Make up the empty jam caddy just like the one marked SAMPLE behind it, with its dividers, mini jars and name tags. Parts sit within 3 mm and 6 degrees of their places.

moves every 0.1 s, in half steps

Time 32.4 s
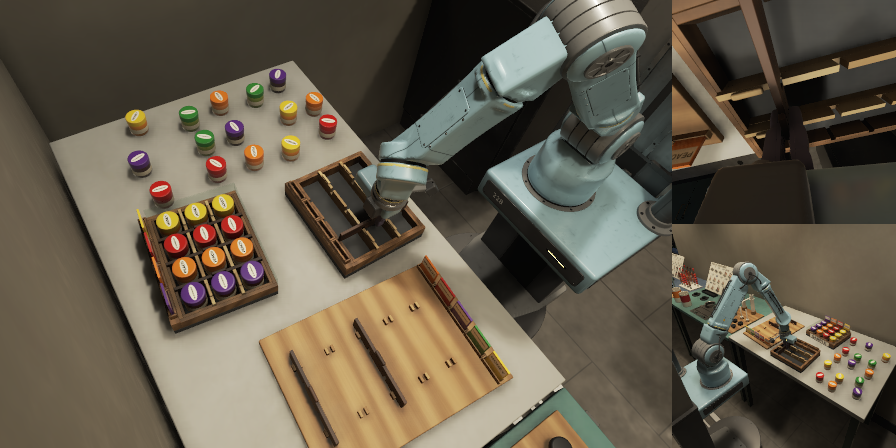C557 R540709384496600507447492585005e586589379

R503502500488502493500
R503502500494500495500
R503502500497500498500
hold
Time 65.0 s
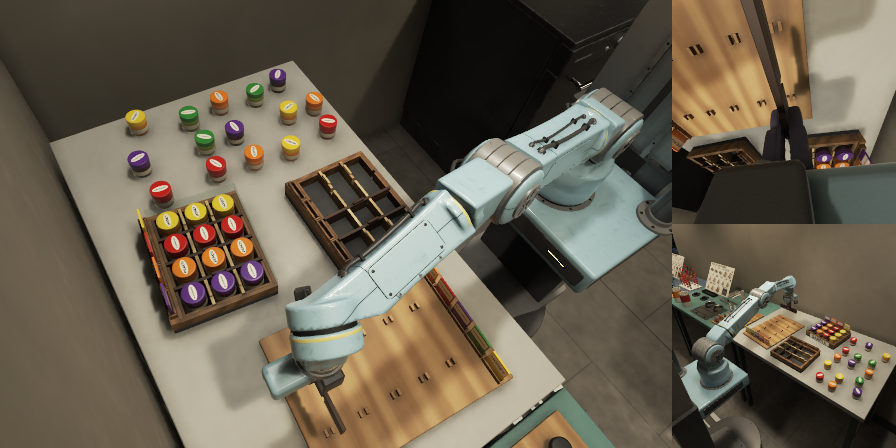C557 R508689300500600500411500454005e569634354

B500469500
B500460500
B500451501
B500444501
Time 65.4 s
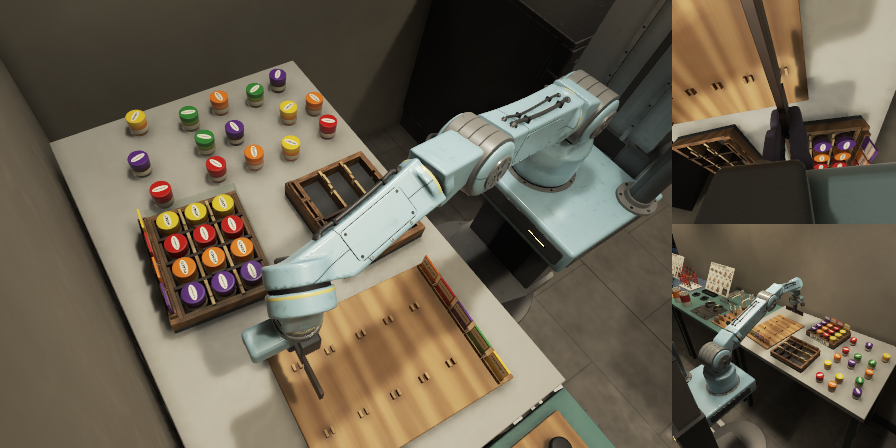C557 R499689314501600500411500454005e560634368

B500439501
B500436500
B500435500
B499436501
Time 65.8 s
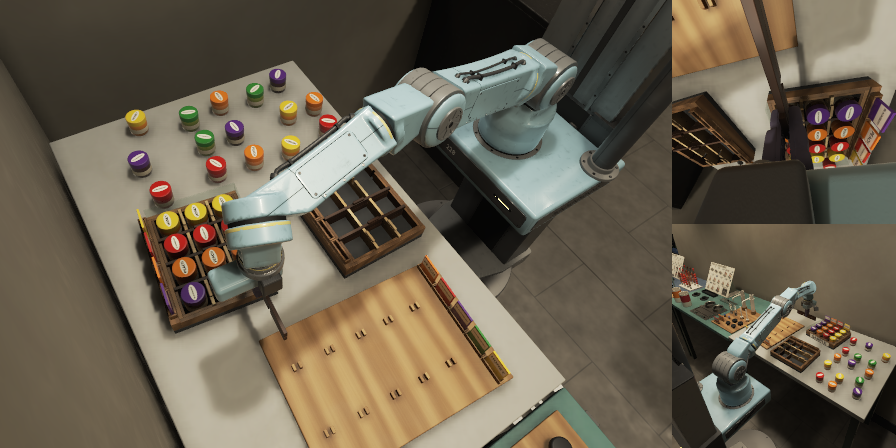C557 R484689337501600500411500453005e545634391

B499438501
B500441501
B500446500
B500454500
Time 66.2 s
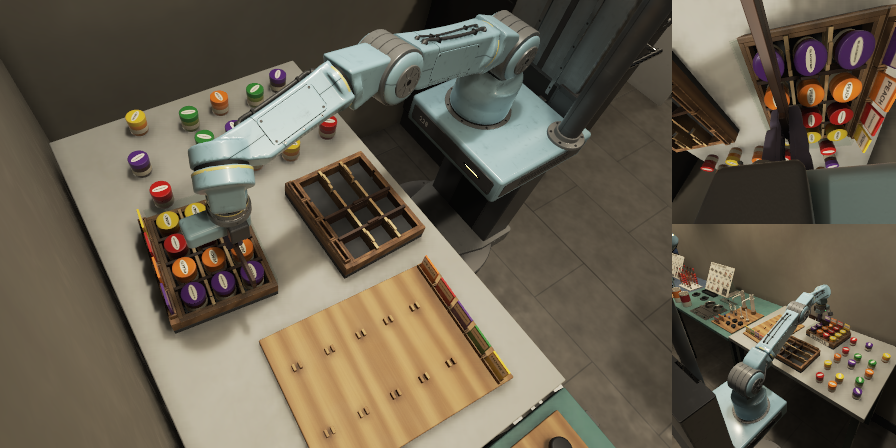C557 R471689359501600500412501453005e532634412

B500462500
B500471501
B500482500
B500492500
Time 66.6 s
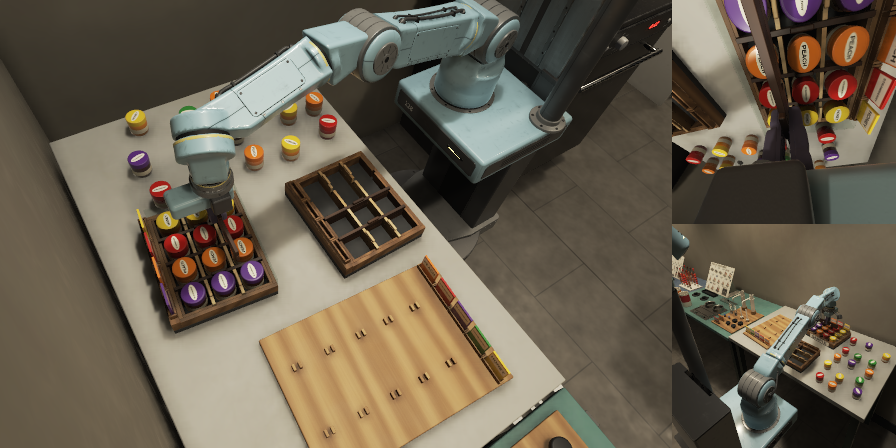C557 R463689370501600500412500453005e525634423

hold
hold
hold
hold
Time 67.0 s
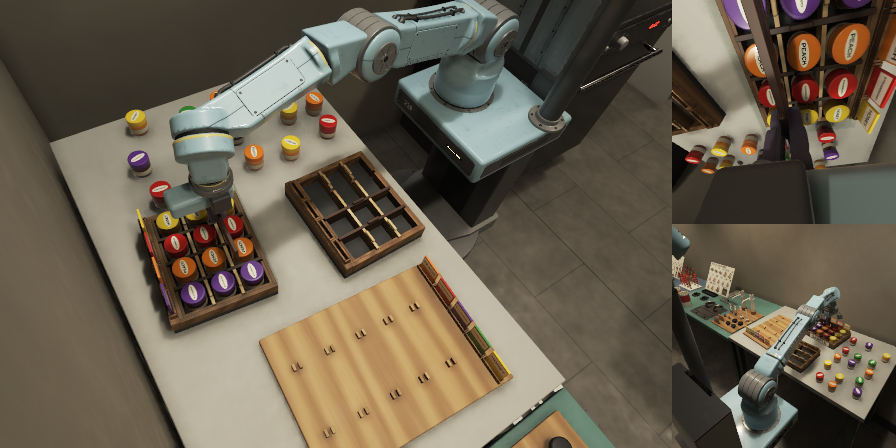C557 R464689370501600500412500453005e525634423

R511496506500508500500
R523494512502516501500
R536492522502528501500
R547498527503536502500
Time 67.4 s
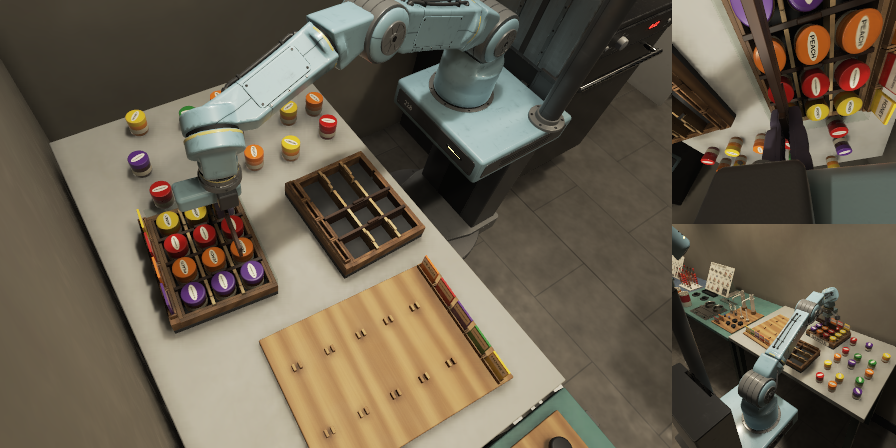C557 R468688372500600501407500464005e528624426

R555500533503540502500
R567502537502548504500
R572506544504554505500
R581508548504560505500
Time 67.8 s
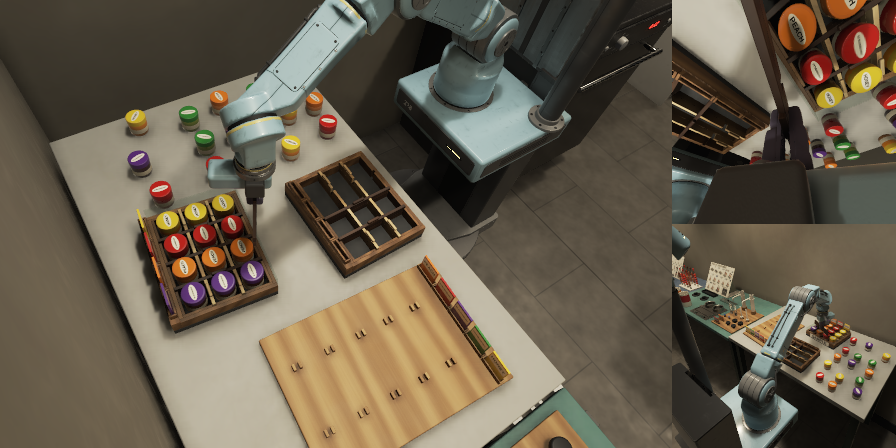C557 R482689381497600503400497499005e537605430

R591510552504566505500
R599512558504574505500
R602514561504576508500
R603518562503578510500
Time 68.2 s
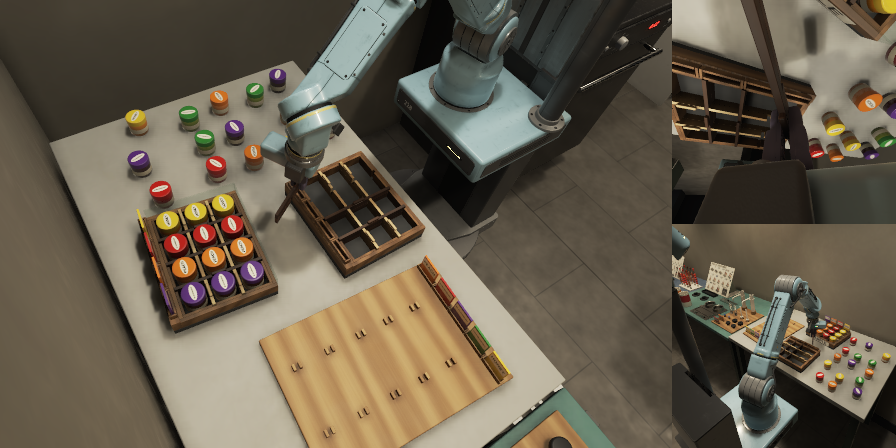C557 R502692393495600507413492549005e553591432

R603518559503576510500
R594520555501566508500
R575520543502542504500
R552518531502518501500
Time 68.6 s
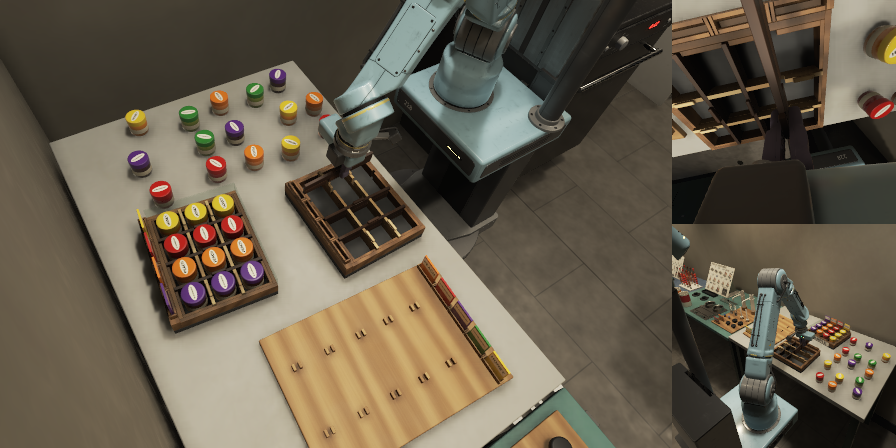C557 R522696404492599510445487583005e568583432

R526518515502506501500
R509516504
R502512501
hold
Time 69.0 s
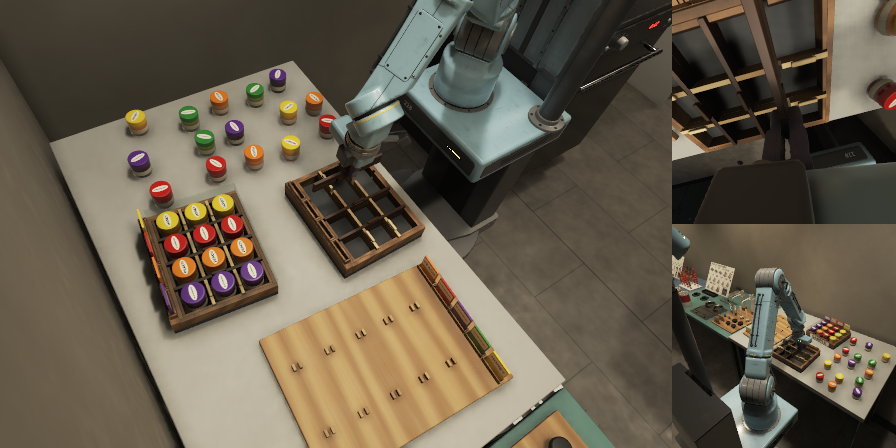C557 R525699406492599511448486584005e569584431

hold
hold
hold
R500502500
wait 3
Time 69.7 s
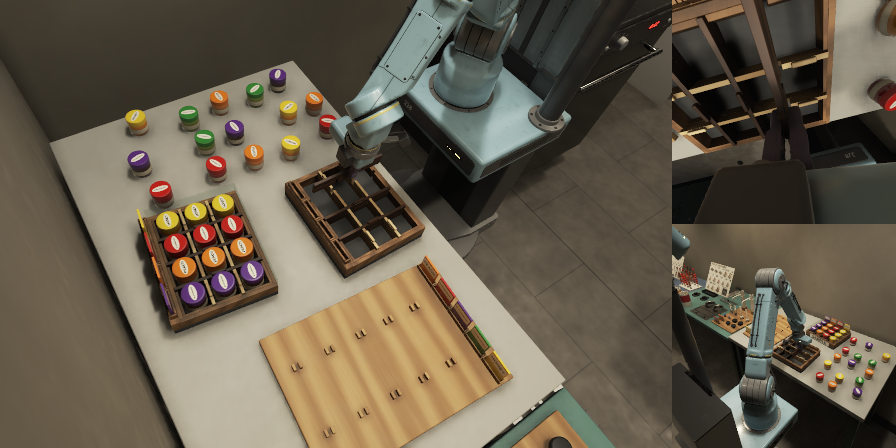C557 R526699406492599511447486584005e569584431

R496514502
R494528505503502500500
R496532505
R499526502
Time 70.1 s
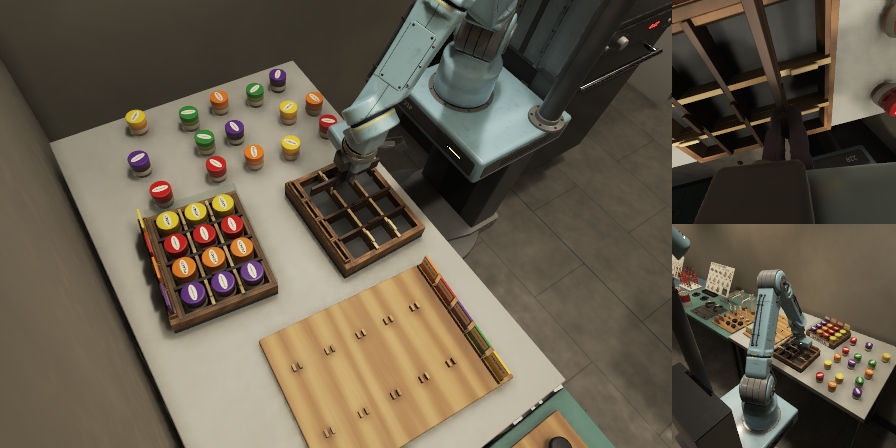C557 R525704407492599512448485584005e567587428

R500520500
R500512497
R502504497
R502502497
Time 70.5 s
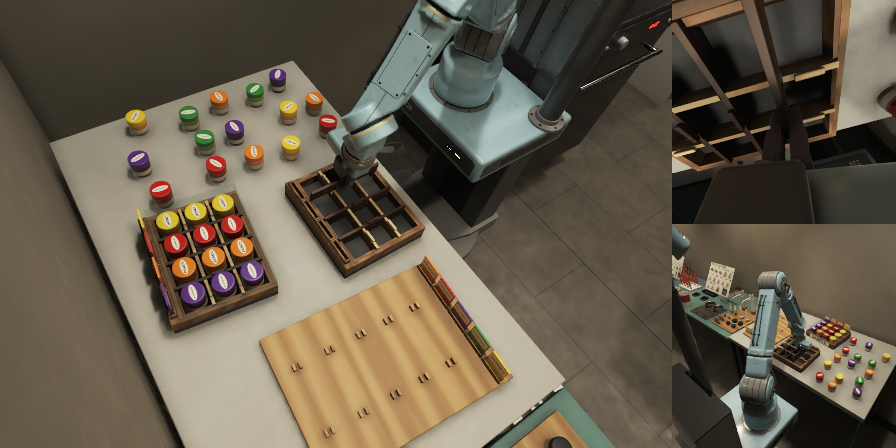C557 R525707407492599512448485584005e566588427

hold
R500502500
R498502503
R495502506
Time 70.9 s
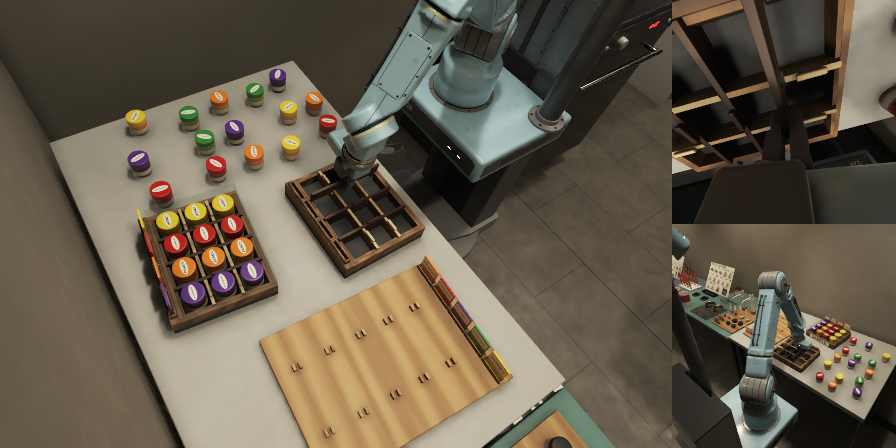C557 R525707407492599512448485584005e565589426

R496504505
R500506503
R503506500
R502506497
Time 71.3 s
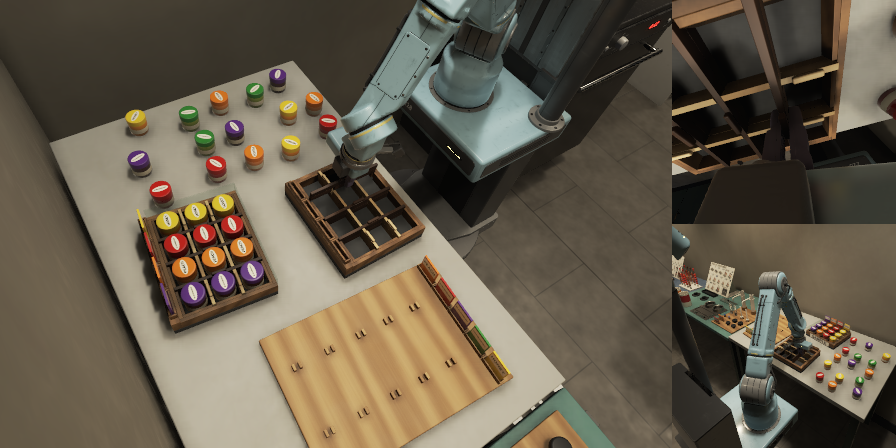C557 R524708407492599512448485584005e565589426

R504506495
R505506494
R505506496495500496500
R504504498489500492500
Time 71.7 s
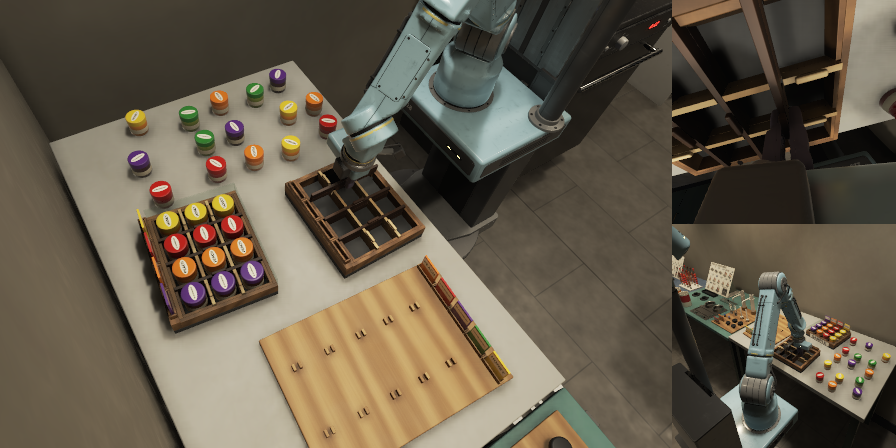C557 R525709407492599512448486584005e565589426

R504502498486500489500
R504502501487500490500
R503502500490500493500
R503502500492500494500
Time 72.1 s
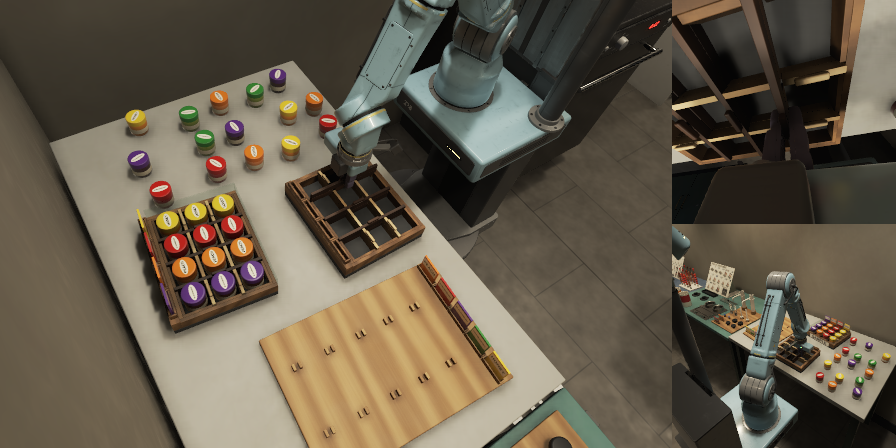C557 R525709407499600503447497585005e558588432

R503502500
hold
hold
R503504500
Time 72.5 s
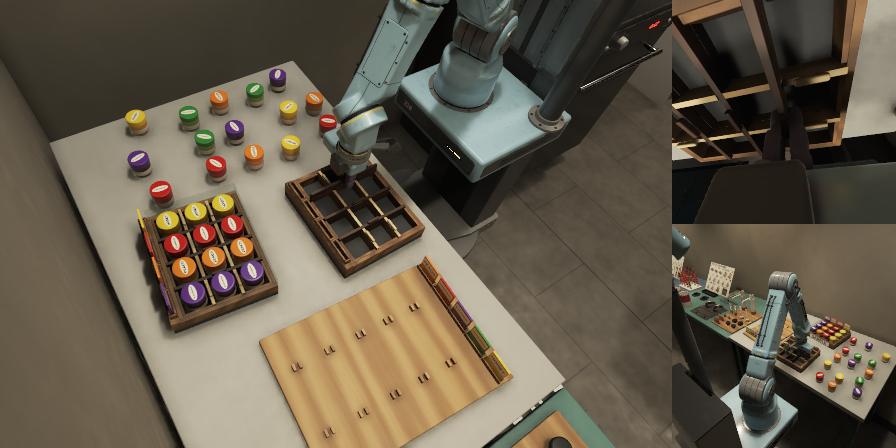C557 R525709407500600501447499585005e557588434

R503508500
R501508498
R500506497
hold
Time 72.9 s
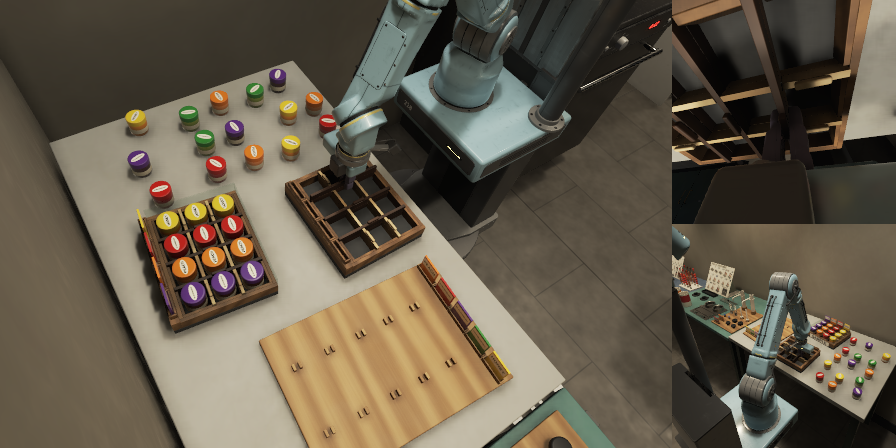C557 R525710407500600501447499585005e556589433

R498504496
hold
R500502497
R501502498
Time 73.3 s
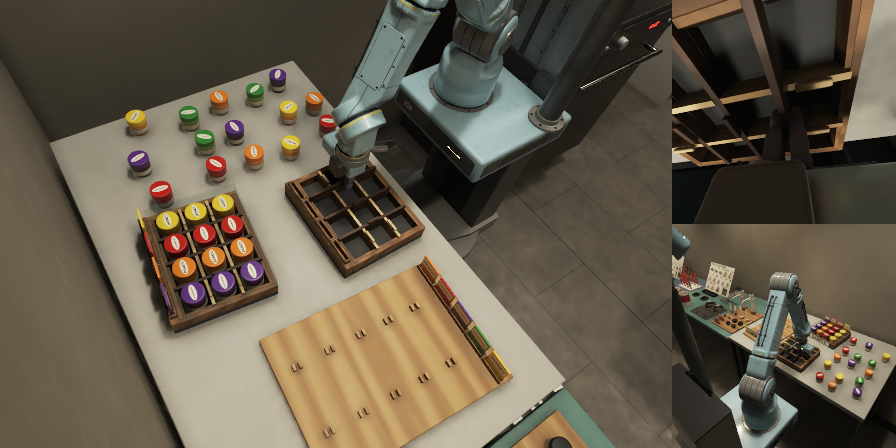C557 R524711407500600501447499585005e556589433

R503504500
hold
hold
hold
R502504501
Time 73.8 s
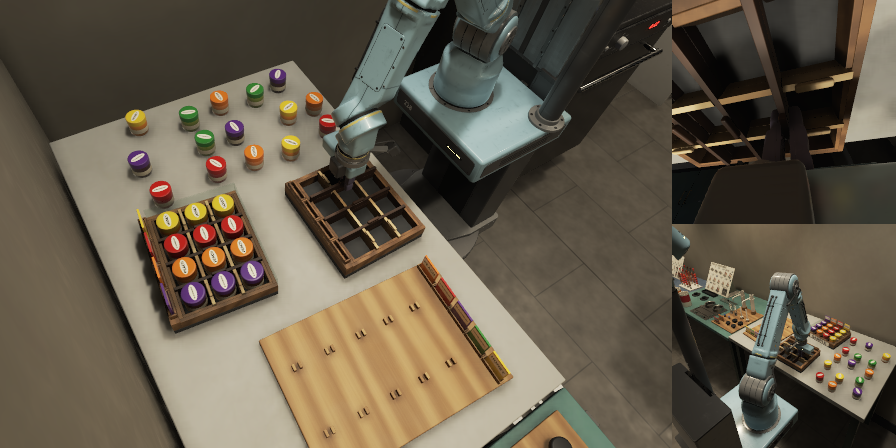C557 R525711407500600501447499585005e555589433

R502510501
R500514500
R500512500
R500510500
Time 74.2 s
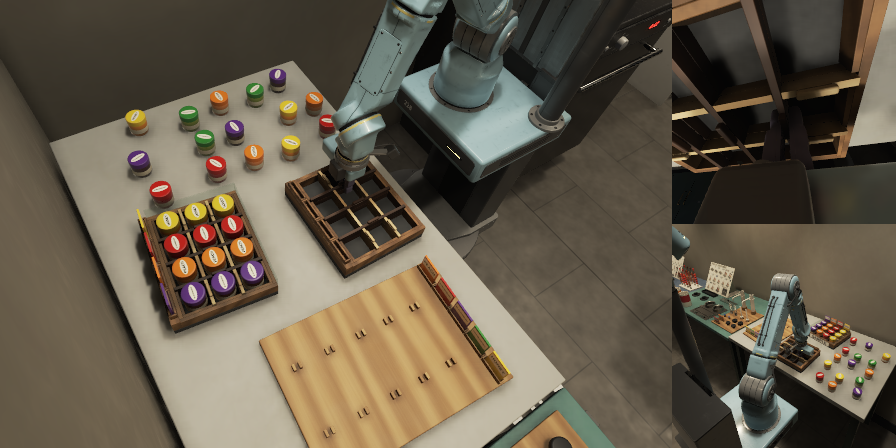C557 R525714407500600501447499585005e554591432

R500508500
hold
hold
R500500500
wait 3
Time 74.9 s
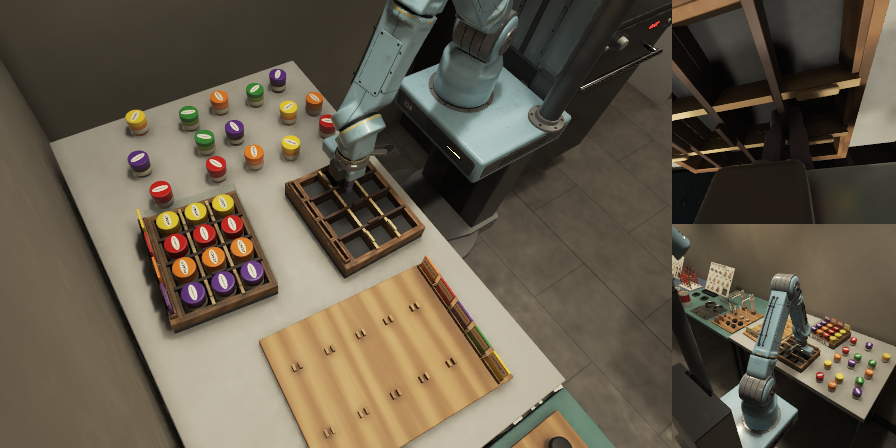C557 R525714407500600501447499585005e554591432

R500500500500500500513
hold
hold
hold
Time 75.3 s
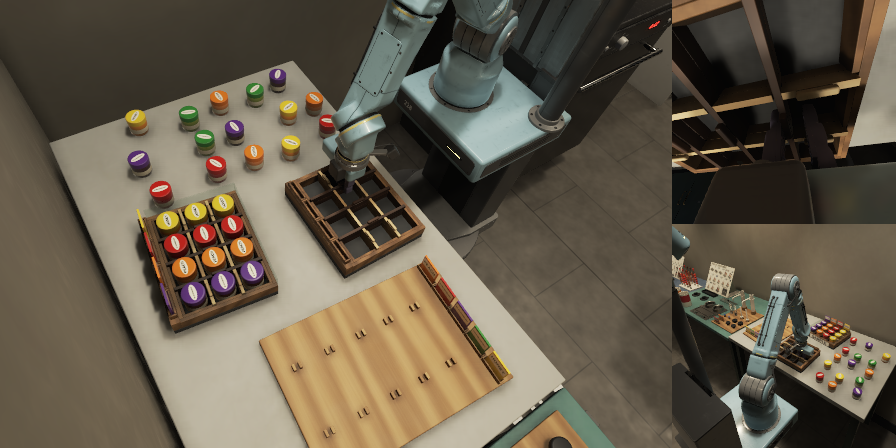C557 R525714407500600501447499585019e554591432

R501498498
R502490497
R502474497
R501454498
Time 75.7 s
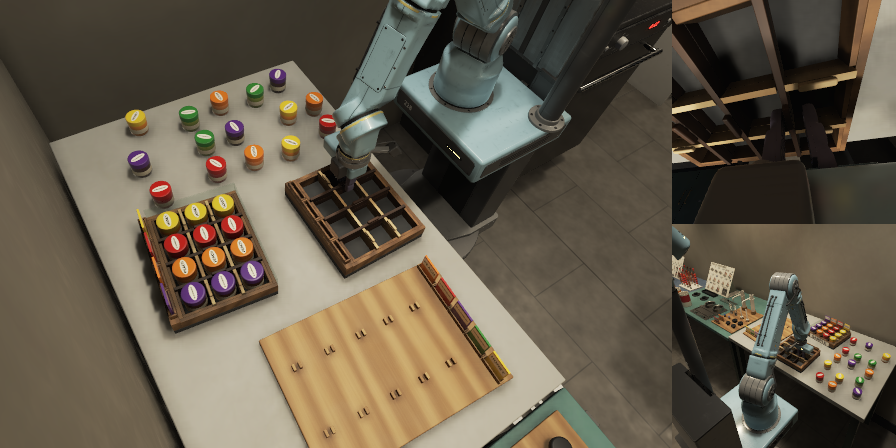C557 R525711407500600501447499585019e556589432

R490444497499498502500
R462450494497492500500
R430462493497486500536
R398468489496478502500
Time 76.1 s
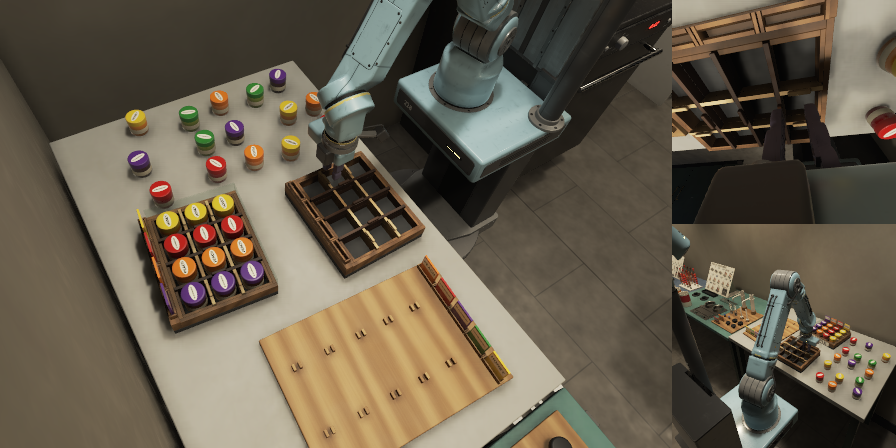C557 R515700406499600499441500581025e556585438

R382474485493472502500
R372480485492472504500
R372488485492472504500
R373490483494472505500
